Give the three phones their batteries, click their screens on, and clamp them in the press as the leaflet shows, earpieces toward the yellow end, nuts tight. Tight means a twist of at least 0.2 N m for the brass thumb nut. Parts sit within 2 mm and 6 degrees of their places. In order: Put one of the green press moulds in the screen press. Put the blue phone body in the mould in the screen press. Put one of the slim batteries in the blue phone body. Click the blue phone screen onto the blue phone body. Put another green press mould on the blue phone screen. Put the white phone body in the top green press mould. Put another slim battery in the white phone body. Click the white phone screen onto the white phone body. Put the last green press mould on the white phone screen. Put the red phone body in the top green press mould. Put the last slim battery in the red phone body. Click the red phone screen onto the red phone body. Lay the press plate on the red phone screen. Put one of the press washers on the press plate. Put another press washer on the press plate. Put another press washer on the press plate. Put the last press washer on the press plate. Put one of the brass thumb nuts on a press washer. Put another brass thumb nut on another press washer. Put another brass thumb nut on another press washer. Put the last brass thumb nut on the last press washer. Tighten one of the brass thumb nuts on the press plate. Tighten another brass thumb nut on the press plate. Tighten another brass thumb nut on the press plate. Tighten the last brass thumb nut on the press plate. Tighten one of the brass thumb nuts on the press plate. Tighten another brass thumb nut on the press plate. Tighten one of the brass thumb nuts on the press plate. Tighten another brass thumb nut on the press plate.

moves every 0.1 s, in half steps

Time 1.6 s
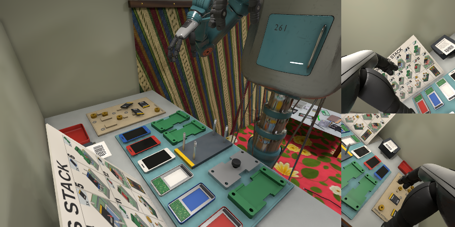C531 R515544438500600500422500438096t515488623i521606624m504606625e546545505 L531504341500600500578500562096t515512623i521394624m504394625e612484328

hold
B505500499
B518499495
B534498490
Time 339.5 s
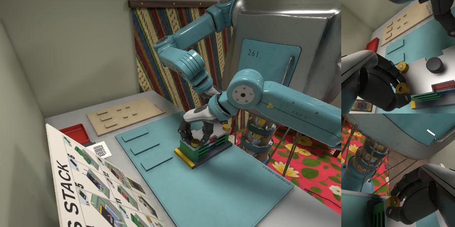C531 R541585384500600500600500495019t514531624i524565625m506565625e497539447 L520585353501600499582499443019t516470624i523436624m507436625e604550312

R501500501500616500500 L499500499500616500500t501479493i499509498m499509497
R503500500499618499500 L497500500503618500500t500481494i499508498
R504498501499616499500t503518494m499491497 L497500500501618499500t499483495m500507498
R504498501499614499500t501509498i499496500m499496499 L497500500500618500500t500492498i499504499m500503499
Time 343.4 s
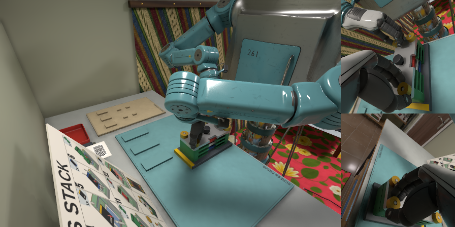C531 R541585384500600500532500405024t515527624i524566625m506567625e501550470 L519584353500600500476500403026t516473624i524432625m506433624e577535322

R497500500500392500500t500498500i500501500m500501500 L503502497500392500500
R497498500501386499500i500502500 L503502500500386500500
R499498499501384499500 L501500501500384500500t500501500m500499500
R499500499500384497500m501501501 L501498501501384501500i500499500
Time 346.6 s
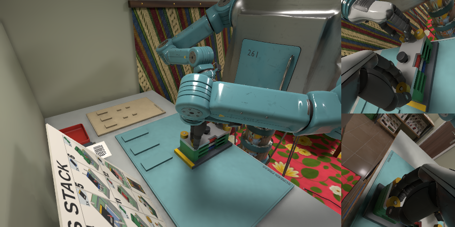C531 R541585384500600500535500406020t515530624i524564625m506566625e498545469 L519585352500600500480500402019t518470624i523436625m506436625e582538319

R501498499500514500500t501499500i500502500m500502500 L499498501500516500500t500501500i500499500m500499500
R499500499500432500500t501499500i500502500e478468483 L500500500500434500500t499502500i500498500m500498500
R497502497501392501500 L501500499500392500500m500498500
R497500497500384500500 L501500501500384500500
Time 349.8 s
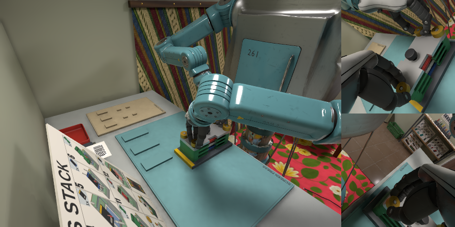C531 R541585384499600501562501422018t514531624i524564625m506565625e496542465 L520585352500600499512499401018t517468624i524435625m506436625e590541314

R503500500499620499500t503515496 L497498503501622499500t499484495
R501498499499592499500t504514496i499494498m500493497 L499498504501592499500t498486495i499506498m500507497
R501496499497546500500 L500496503500544500500t498488496m500506497
Ri499495499 Li499504499m500505498
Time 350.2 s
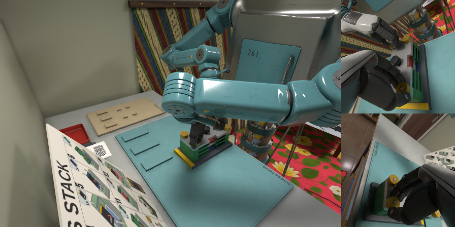C531 R541585384500600500515500401018t512531624i524563625m507565625e503552470 L519585352500600500461500408018t516469624i524436625m506436625e576534324

Rt507513497 Lt498489497
R501498499t507512497i499496499m499494498 Lm500505498
Rt503506499i499498499m500497499 Lt499495498i500502499m500502499
Rt499500500i500500499m501500500 Lt500499500i501500500m500500499
Rt500499500i500501500m500501500 Lt500501500i500499500m500499500
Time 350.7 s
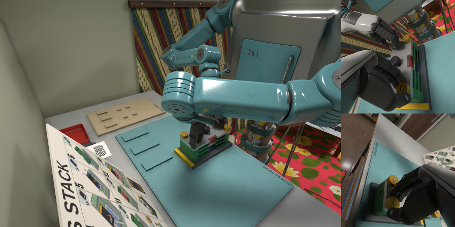C531 R541585384500600500515500401020t511529624i524564624m507565625e503552470 L519585352500600500461500408020t517471624i524435625m506436625e575534324

Rt500499499i500502500m500502500 Lt500501500i500498500m500498500
Rt501499499i500503500m500503499 Lt500501500i499497500m500497500
Rt501498500m500503500 Lt500502500i500497500
Rm500501500 Li500499500
Rt500499500 Li500501500
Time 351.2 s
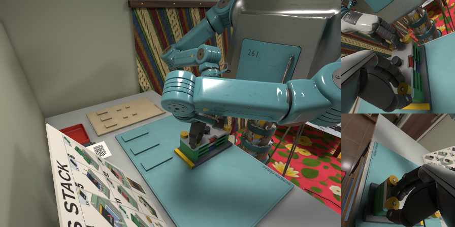C531 R541584384500600500515500401026t512527624i524567625m507568625e503552470 L519584353500600500460500408026t517473624i524432625m506433625e575534324

R500502500500468500500t501499500m500500501 L500502500500470500500t499501499i500501500m500499500
R499502501501420501500t502499500i500501500m500501500e467458492 L501502499500422500500t499501500i500500501
R497500500500392500500i500501500m500501500 L503502497500390500500t499501500i500499500
R496498499500384497500t502499501i500501501 L504500498500384500500i500499500
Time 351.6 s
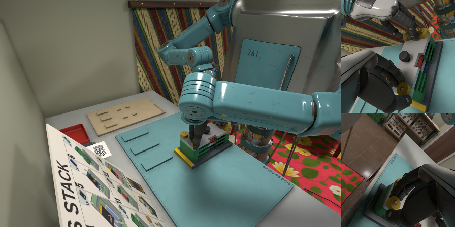C531 R541585384499600500558501419027t513526624i524568625m507569625e498545468 L519585352500600499506499400027t516474624i524432625m506432625e586539316

R497498500500384497500 L501500501501384501500m500499501
R499498499500384500500 L500500503501384501500e580540475
R500498497500384500500t501505500i499496500m500496500 L501500501501384501500t500495500i500504500m500504500e565552503
R500498497500382500500t501506500i499494500 L501500501501384501500m500505500
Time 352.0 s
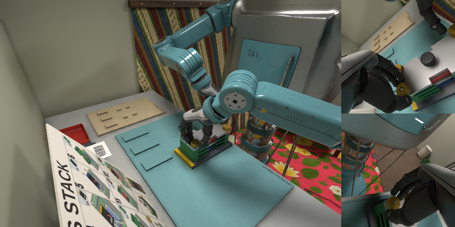C531 R541585384500600500599500489027t515526625i524567625m507568625e496540451 L520585353501600499579499439027t516474624i524432625m507432625e602548312

R500498500501418499500m500495500 L500498500502418504500i500504500m500505500
R500500500501504499500t500503499i500499500m499500500 L499498501500506503500t500496499i500501500m500502499
R499500501501580501500t500509497i500497499m500498499 L500500500499580499500t501488496i499504498m500505497
R500500503501612501500t501513496i499496498m500497498 L499500499500610497500t502483494i499507497m499507496e457462491
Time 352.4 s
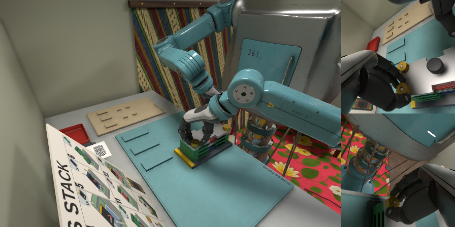C531 R541585384500600500600500496020t514530624i524564626m506566625e497539449 L520585353501600499583499444020t516470624i523436625m506435625e604549312

R501500501500616500500t502511497 L499500499501616499500t501483495
R501500499499616499500t503512497i499494498m499493498 L497498500503618500500t500481494i499509498m500509497
R503500500499616499500t504509498i499495499m500495499 L499498501501618501500t500485495i499507498m500507498
R503500500499616499500t503503500i500499500m500499500e529542551 L497498503500618500500t500495498i500503499m500502499
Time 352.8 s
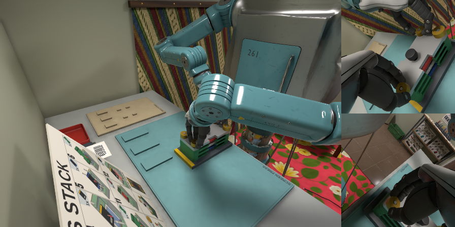C531 R541585384500600501564501423018t510531624i524563625m506565625e497543467 L520585352500600499514499401018t517469624i524436625m506436624e589542316

R501498499499606499500t503499500i500501500m500501500 L499498501501608499500t500501500i500499500m500499500
R501500501499532499500t504499500i500502500m500503500 L499498501501532499500t500501500i500498500m500498500
R500500500500444500500t502498500i500503500m500503500 L500498503500444500500t499501500
R499502499501396501500 L503500500499398499500
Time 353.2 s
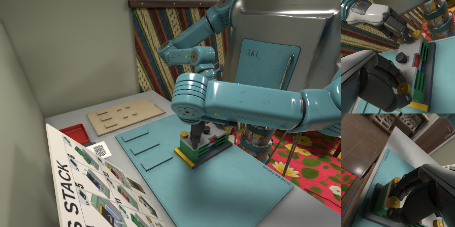C531 R541585384500600500544500410022t513529624i524565625m507568625e498546469 L519585353500600500491500400023t517472624i524434625m506434624e583539319

R497500497500386500500 L503500500500386500500
R497498500500384500500m500499500e488476424 L501500501500384500500
R499498499500382500500t502501500m500500501 L503500503501384501500t499501501i500498501m500499501
R500498497501382499500t502503500i500496500m500495500 L503500503501384501500i500502501m500503501
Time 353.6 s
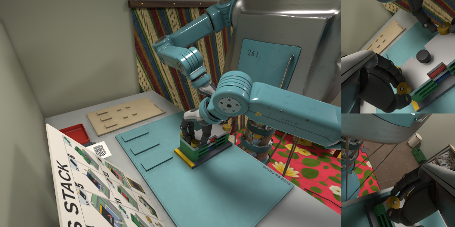C531 R541585384499600499596500473024t513528624i524567625m507568625e495539455 L520585353501600499568499427024t516472624i524433625m506434625e600547312

R500500500501382499500m500495500 L500500503501384501500i500503501
R500498500501432499500t501506499i499498500m500497499 L499498501501434501500t500498500i500501500m501500500
R500498500503524500500t501514496i498495498m500495497 L500500500501524501500t501487497i499504499m500504498
R501500501501590501500t500517495i498494498m500494497 L500502500499592499500t501480494i499507497m500508496
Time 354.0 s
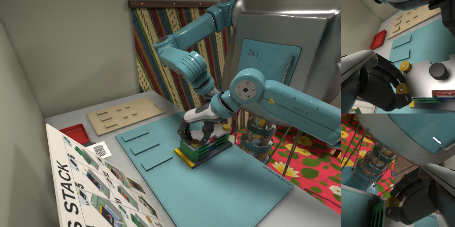C531 R541585384500600500599500512020t515530624i524564625m507565625e497538445 L520585353500600500591500458021t516471624i524435625m506435625e605550312

R500500503500612500500t500511497i499496499m500496498 L499500499500614500500t500486496i499505498m500507497
R501500501500616500500t503511497i500496499m499495499 L497498497500616500500t499486495i499506498m500508497
R501498499500616500500t507511497m499494498 L496498499501618501500t499485495
R504500501499616499500t505507499i499497499m500496499e524538568 L497498500501618499500t499490497i500504499m500505498
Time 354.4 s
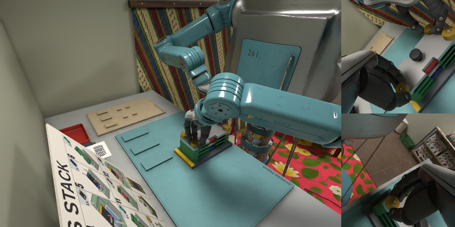C531 R541585384499600501576501435017t509532623i524564625m506564625e496541464 L520585352500600499530499405018t517469624i523436625m507436625e592542313

R506500503499616499500t502501500i499499500m501501500 L496498502501618499500t499498500i500501500m500501500
R504498501500596497500t500499500i499500500m501503500 L496496502501596499500t499501500i500499500m500499500
R501500501499514499500t502499500i500501500m500503500 L499496501500514500500t499502500m500498500
R500502500500430500500t502498500i500502500m500503500e478470485 L500498503500432500500t499502500i500498500m500498500
